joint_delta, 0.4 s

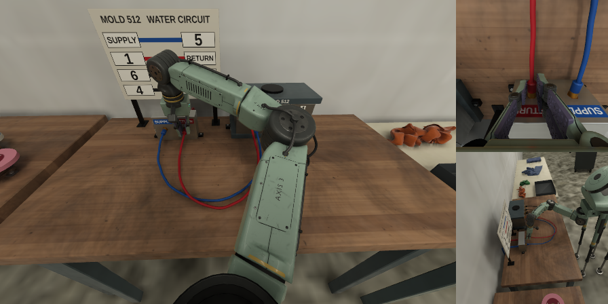R joints 30 108 -77 87 96 -96 59, 794 150 68, 25 0 -97, 0 100 0, 16. Torso joints 557. Base. Head -2 40. Camera 241 -3 416, 76 -3 -64, -4 -100 0

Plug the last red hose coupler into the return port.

R499500500499504497500519 B500500500
